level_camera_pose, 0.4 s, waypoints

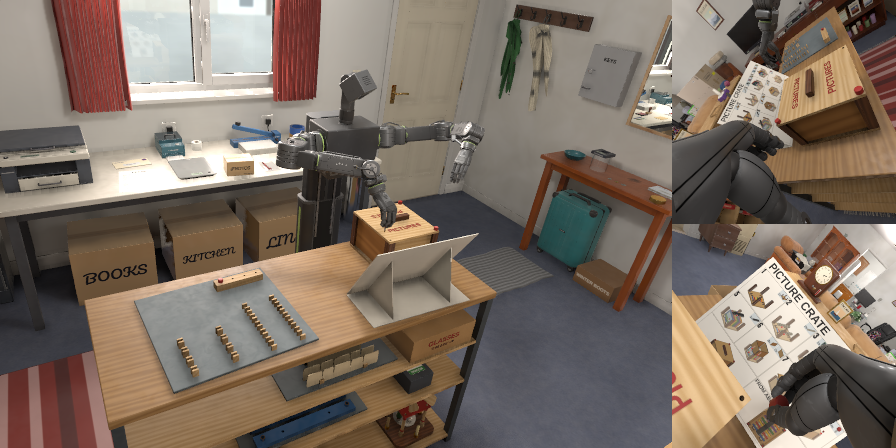R 260 842 1558, 1 100 -2, 70 -2 -72, 9, tips 13 29 105, 19 49 106, 3 52 106, -10 44 102, -23 46 92. L 582 781 1912, 0 100 0, 48 0 88, 81, tips 13 10 103, 18 -89 104, 3 -90 105, -11 -90 102, -24 -88 86. Base. Camera 1079, 4 48 87, 100 -9 0
R565710640501600498570498428009t500500500i500500500m500500500r500500500l500500500 L646695728500600500548500588081t500500500i500500500m500500500r500500500l500500500 B500500500

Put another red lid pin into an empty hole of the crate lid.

R572717641502600498570497429000t501510497i499493498m501494498 L645695728500600500548500588081
